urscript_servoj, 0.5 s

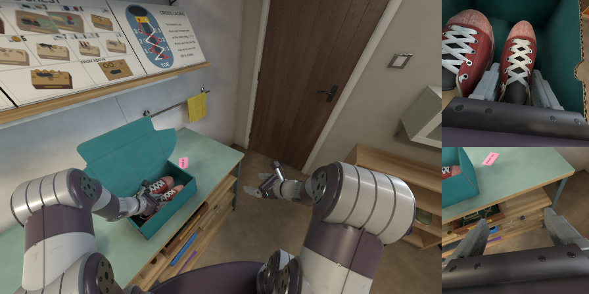R joints 37 -19 48 120 -92 -49 -142, 397 -233 172, 70 41 -58, 51 -86 1, 94. L joints 21 12 45 104 -87 -40 -152, 456 184 55, 49 -50 -71, -72 -70 0, 53. Torso joints 603. Base. Camera 26 -15 709, 76 -14 -64, -18 -98 0
servoj([0.6470, -0.3296, 0.8402, 2.0961, -1.6057, -0.8484, -2.4720]) # right
rq_move(0) # right
servoj([0.3598, 0.2070, 0.7827, 1.8176, -1.5215, -0.7004, -2.6568]) # left
rq_move(111) # left
set_torso([0.603])
set_base([0.000, 0.000, 0.0000])

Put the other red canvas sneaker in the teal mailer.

servoj([0.3577, 0.2075, 0.7854, 1.8163, -1.5168, -0.6986, -2.6597]) # left
rq_move(46) # left
set_base([0.000, 0.000, 0.0001])
